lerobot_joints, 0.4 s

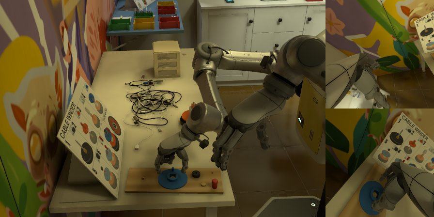R joints 100 21 -89 100 61 -82 108, 626 144 55, 0 0 -100, 100 -5 0, 43, tips 12 10 134, 16 91 136, 7 47 80, -11 44 71. L joints 110 103 -67 99 -90 100 -137, 476 453 367, 1 0 -100, -91 -42 0, 104, tips 9 10 133, 25 -112 135, 6 -113 135, -11 -113 131. Torso joints 480. Base. Camera 636 1067 838, 1 -86 -50, -100 1 -3
{"right_j1.pos": 100.3, "right_j2.pos": 20.9, "right_j3.pos": -89.1, "right_j4.pos": 100.1, "right_j5.pos": 61.2, "right_j6.pos": -81.7, "right_j7.pos": 108.3, "right_grip.pos": 42, "right_thumb_x.pos": 11.9, "right_thumb_y.pos": 9.8, "right_thumb_z.pos": 134.1, "right_index_x.pos": 16.0, "right_index_y.pos": 91.4, "right_index_z.pos": 135.8, "right_middle_x.pos": 6.6, "right_middle_y.pos": 46.9, "right_middle_z.pos": 80.0, "right_ring_x.pos": -10.6, "right_ring_y.pos": 43.6, "right_ring_z.pos": 71.1, "left_j1.pos": 110.1, "left_j2.pos": 103.4, "left_j3.pos": -67.1, "left_j4.pos": 99.3, "left_j5.pos": -89.8, "left_j6.pos": 99.6, "left_j7.pos": -136.9, "left_grip.pos": 100, "left_thumb_x.pos": 8.8, "left_thumb_y.pos": 9.9, "left_thumb_z.pos": 133.1, "left_index_x.pos": 24.9, "left_index_y.pos": -112.5, "left_index_z.pos": 134.9, "left_middle_x.pos": 6.5, "left_middle_y.pos": -112.6, "left_middle_z.pos": 135.3, "left_ring_x.pos": -11.4, "left_ring_y.pos": -113.3, "left_ring_z.pos": 131.3, "t1.pos": 480.4, "forward.pos": 0.0, "left.pos": 0.0, "turn_left.pos": 0.0}

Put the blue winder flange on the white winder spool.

{"right_j1.pos": 98.1, "right_j2.pos": 21.5, "right_j3.pos": -90.5, "right_j4.pos": 101.7, "right_j5.pos": 58.5, "right_j6.pos": -81.3, "right_j7.pos": 109.7, "right_grip.pos": 29, "right_thumb_x.pos": 12.9, "right_thumb_y.pos": 18.8, "right_thumb_z.pos": 134.1, "right_index_x.pos": 16.0, "right_index_y.pos": 80.5, "right_index_z.pos": 135.8, "right_middle_x.pos": 6.7, "right_middle_y.pos": 46.5, "right_middle_z.pos": 79.3, "right_ring_x.pos": -10.6, "right_ring_y.pos": 43.4, "right_ring_z.pos": 70.9, "left_j1.pos": 110.1, "left_j2.pos": 103.4, "left_j3.pos": -67.1, "left_j4.pos": 99.3, "left_j5.pos": -89.8, "left_j6.pos": 99.6, "left_j7.pos": -136.9, "left_grip.pos": 100, "left_thumb_x.pos": 8.8, "left_thumb_y.pos": 9.9, "left_thumb_z.pos": 133.1, "left_index_x.pos": 24.9, "left_index_y.pos": -112.5, "left_index_z.pos": 134.8, "left_middle_x.pos": 6.5, "left_middle_y.pos": -112.5, "left_middle_z.pos": 135.3, "left_ring_x.pos": -11.4, "left_ring_y.pos": -113.3, "left_ring_z.pos": 131.3, "t1.pos": 480.4, "forward.pos": 0.0, "left.pos": 0.0, "turn_left.pos": 0.0}
